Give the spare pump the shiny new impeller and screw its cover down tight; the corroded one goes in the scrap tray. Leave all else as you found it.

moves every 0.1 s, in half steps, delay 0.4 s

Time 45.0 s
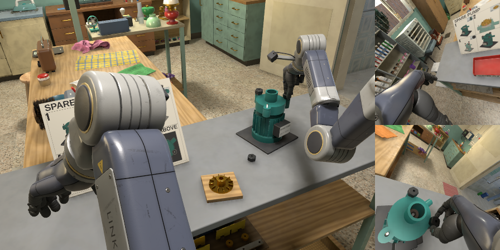C532 R586620490501600500488500599009t515530624i516565625m507544567r490540560l479540554e587611402 L459583326500600500589500455096t515512623i521394624m504394625r487393622l472396602e496578253

R501500499500396500500m500501498r500501499l500501499
R500500500500396500500
R501500499500396500500
R501500499500422500500t500509498i500493498m500500501
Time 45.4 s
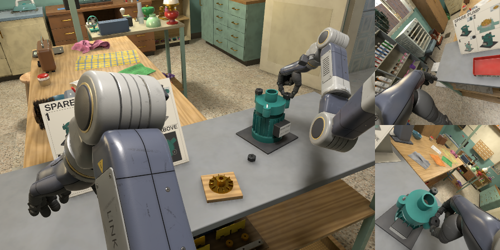C532 R586620490501600500422500562010t515529624i516565625m507544564r490541558l478541552e593605415 L459583326500600500589500455096t515512623i521394624m504394625r487393622l472396602e496578253

R501500499500464500500t499500500i500501500m500499501l500499500
R501500499500518500500t499498500i500502500r500499500
R501498499500570500500t500497500i501502500
R500496497500600500500t500498500i500502500
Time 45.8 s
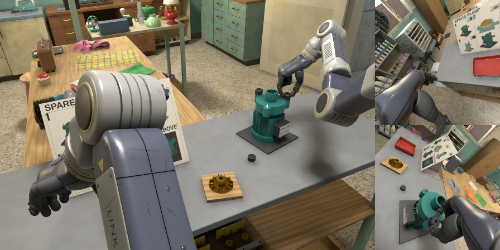C532 R585620490500600500400500491010t516529624i516565625m507545562r490541557l478542551e599595428 L459583326500600500589500455096t515512623i521394624m504394625r487393622l472396602e496578253

R500494497501610501500
R501494499501610501500
R501494499500610500500i500499500e466536429
R501496499500610500500t500498500i500499500m500500504r500500502l501499503
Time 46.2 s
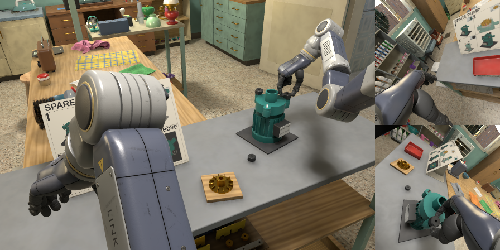C532 R586620490501600500401501516014t515527624i516568625m507544563r490541557l478541551e596601421 L459583326500600500589500455096t515512623i521394624m504394625r487393622l472396602e496578253

R500496497500608500500i500500501m500500506r500501505
R500498497500608500500i500501500m500500506
R501500499500610500500m500500504r500500503l500500502
R500500500501610499500m500499503r500499503
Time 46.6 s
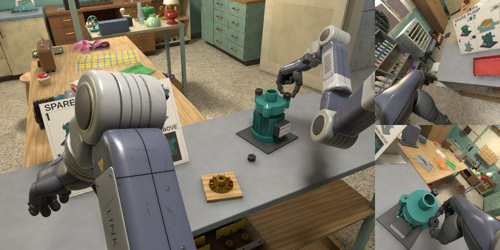C532 R586619490500600500446500584015t515526624i516568625m507544563r490540557l478541551e589609406 L459582326500600500589500455096t515512623i521394624m504394625r487393622l472396602e496578253

R500502500501610499500m500499503r500499503l500500502
R500504500500610500500i500501500m499500502
R500504500499610499500m499500502r500500502l500500502
R500502500497610500500t500505500i500494500m500501502r499500502l500499503
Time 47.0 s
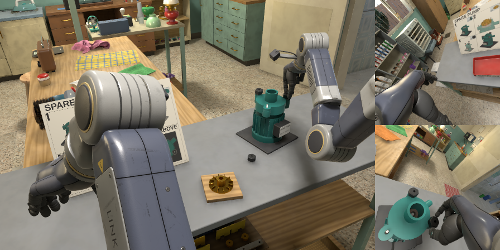C532 R586619489499600500524500597017t515524624i516569625m507544570r491541562l479540555e583610400 L459583326500600500589500455096t515512623i521394624m504394625r487393622l472396602e496578253

R500502500497610500500i500491500
R501500499499586499500
R501500499499544499500t501501500i500501500
R501500499500488500500t502507498i500496498m500500499r500500499l501500500
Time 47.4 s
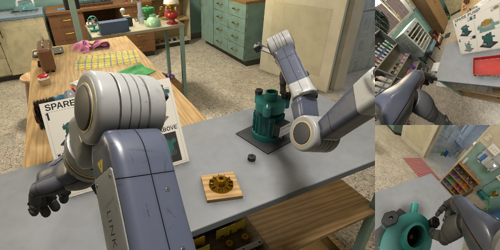C532 R586619490500600501588500548017t515524624i516570625m506543573r491540565l478540557e572600408 L459583326500600500589500455096t515512623i521394624m504394625r487393622l472396602e496578253

R500500497500434500500t503514496i501490496m500500497r500500497l501501497
R500500497500400500500t502509498i501492498
R501498499500390500500t500507498i501493498m500500497r500500497
R501498499500388500500t500508498i502491498m500500497r500500497l500500498
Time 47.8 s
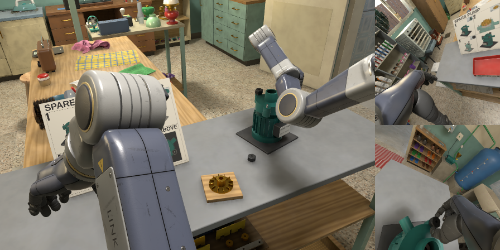C532 R586620490500600500600500501012t514527625i516566625m507544574r490540566l478539559e569594414 L459583326500600500589500455096t515512623i521394624m504394625r487393622l472396602e496578253

R501498499501388499500t499510497i501489497m500500497l500500498
R501498499501390499500t499512497i502488497m500500497r500500497l500501498
R501498499500390500500t499513496i502486496m500500497r500501497l501501498
R503498500500390500500t500515496i503485496m500500497l500501498
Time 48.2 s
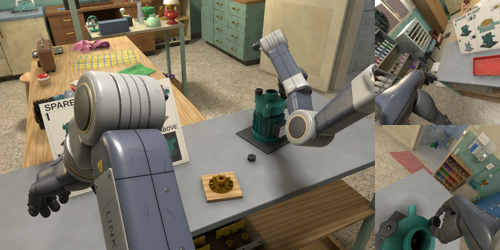C532 R585620490500600500580500559011t516529624i515566625m507544571r490540563l479540556e575604404 L459583326500600500589499455096t515512623i521394624m504394625r487393622l472396602e496578253

R503498500500388500500m500500497r500501497l500501498
R503498500500388500500t500516495i502484495m500500497l500501498
R503500500499388501500r500501498
R503500500499390501500
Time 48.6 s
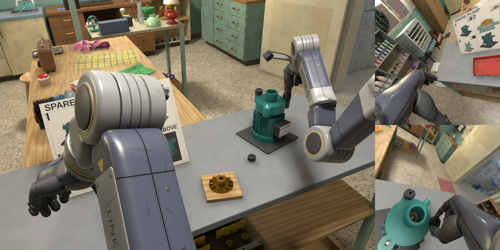C532 R585620490501600500500500600010t515529624i515565625m507544567r490540560l479541553e586611400 L459583326500600500589500455096t515512623i521394624m504394625r487393622l472396602e496578253

R503498500499390501500m500501499r500501499
R503498500499388501500
R504498501499388501500
R504498501499414501500t500509498i501492498
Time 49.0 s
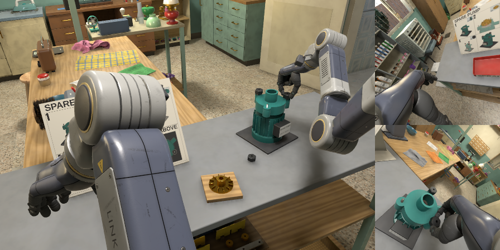C532 R585620490501600500426501567010t515529624i515564625m507544564r490541557l478542551e592606413 L459583326500600500589500455096t515512623i521394624m504394625r487393622l472396602e496578253

Rt499500500i500500501m500499500
R503498500499516499500t499498500i500501500
R501496499499568499500t498497500i500502500
R501496499499600501500t499497500i500502499
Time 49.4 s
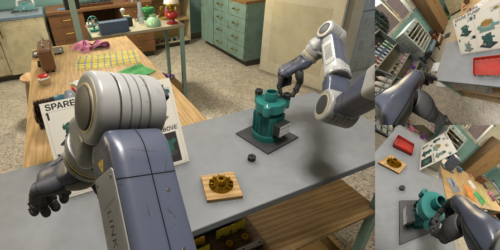C532 R585620490500600501400500492010t516529624i515564625m507545563r490542556l478542551e599595428 L459583326500600500589500455096t515512623i521394624m504394625r487393622l472396602e496578253

R503494497499610501500
R501492496500610500500e462544427
R501494496500608500500t500499500m500500502r500499501l500500501
R500496497501608501500m500500506r500500503l500498503
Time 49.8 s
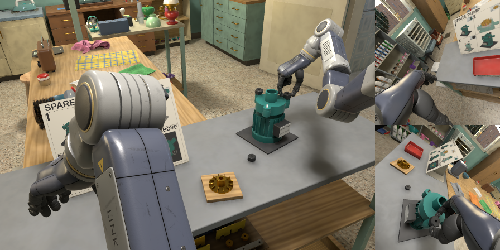C532 R585620490501600500401501517014t515526624i515567625m507544563r490542556l478542551e596601421 L459583326500600500589499455096t515512623i521394624m504394625r487393622l472396602e496578253

R501496499500610500500i500501500m499500507r500499504l500499503
R501498499500610500500m499500506l501498505
R500500500500610500500m500500502
R500502500500610500500m500500502r500500502l501499504
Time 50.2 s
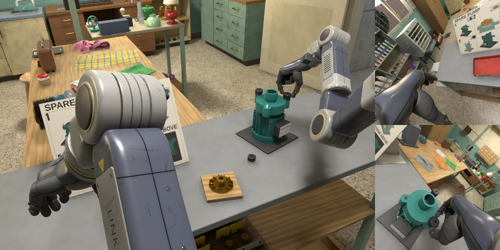C532 R586619490500600500445500584016t515525624i515568625m507544564r490541557l478542552e589609406 L459583326500600500589500455096t515512623i521394624m504394625r487393622l472396602e496578253

R499502499500610500500m500500502r500500502l500499502
R499502499499608499500m500499503l500500502
R500502500499610499500m500500502r500500502l500500502
R500504500499610499500t500504500i500494500m500501503r500500504
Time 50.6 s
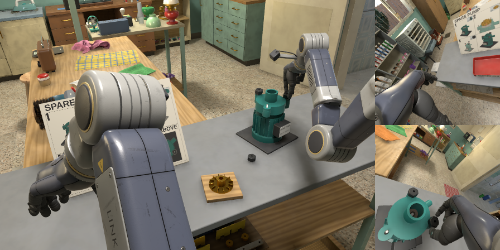C532 R586619490499600500525500597017t515524624i515570625m506543570r490541561l479540557e582610400 L459583326500600500589500455096t515512623i521394624m504394625r487393622l472396602e496578253

R500504500497610500500i501491501m500501502
R501500499497586500500t500504500
R501498499499542499500i500499500
Rt504509498i501495497m500500498r500500498l500500498
